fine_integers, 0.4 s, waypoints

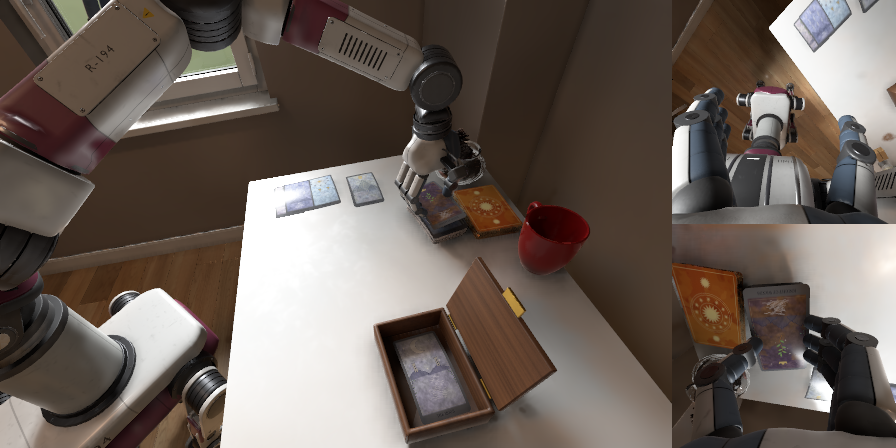R 676 -485 80, 7 -5 -100, -84 54 -9, 47, tips 0 -34 145, 23 31 147, 0 30 146, -23 30 146. L 455 -69 375, 0 0 -100, 0 -100 0, 126, tips 0 76 145, 23 -74 147, 0 -74 147, -23 -74 147. Camera 209 -676 512, 50 50 -70, 61 -78 -12
67552,-48523,8044,-14810,27261,-1207,4676,0,-3449,14471,2303,3112,14670,0,2997,14649,-2303,3040,14640,45502,-6930,37486,31409,4,38,12610,0,7573,14487,2303,-7402,14656,0,-7403,14656,-2303,-7403,14656

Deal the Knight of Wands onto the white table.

55129,-41632,7282,-13478,28228,-589,3226,0,-2434,14277,2303,2579,14585,0,2639,14583,-2303,2581,14560,45539,-6917,37445,31411,2,29,12610,0,7573,14487,2303,-7402,14656,0,-7403,14656,-2303,-7403,14656
